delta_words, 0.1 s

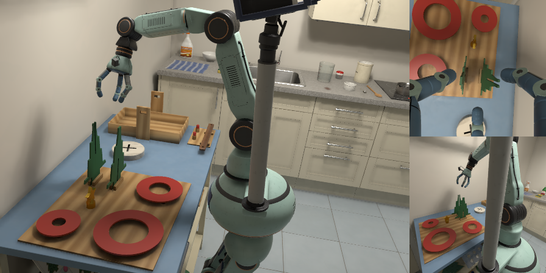R -290 484 1331, -17 91 -38, -84 7 54, 70, tips 0 -42 147, 38 22 146, -38 21 146. Base. Camera 869, 4 42 91, 100 -10 0

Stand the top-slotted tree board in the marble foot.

R left 7 down 17 near 12 tipaway 5 ccw 6 tipright 5 close 11t500505500i494496500m506497500 B500500500
